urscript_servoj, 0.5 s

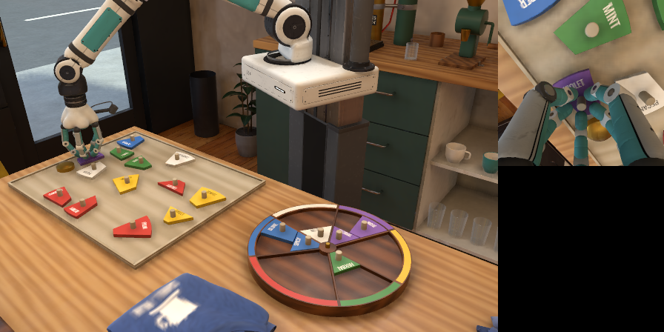R joints 14 54 80 0 46 -45, 669 -151 36, 0 0 -100, 86 52 0, 25, tips 0 -20 146, 19 -6 147, 12 16 147, -12 17 146, -19 -6 147. Torso joints 758. Base. Camera 803 1179 637, -40 -79 -47, -88 47 -3
servoj([0.2445, 0.9405, 1.3975, 0.0037, 0.8036, -0.7899])
rq_move(215)
set_thumb([0.000, -0.020, 0.146])
set_index([0.019, -0.006, 0.147])
set_middle([0.012, 0.016, 0.147])
set_ring([-0.012, 0.017, 0.146])
set_little([-0.019, -0.006, 0.147])
set_torso([0.758])
set_base([0.000, 0.000, 0.0000])

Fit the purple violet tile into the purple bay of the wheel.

servoj([0.2439, 0.9428, 1.3984, 0.0036, 0.7992, -0.7895])
rq_move(239)
set_thumb([0.000, -0.012, 0.147])
set_index([0.010, -0.003, 0.146])
set_middle([0.007, 0.010, 0.147])
set_ring([-0.007, 0.010, 0.147])
set_little([-0.010, -0.003, 0.147])
set_base([0.000, 0.000, -0.0001])
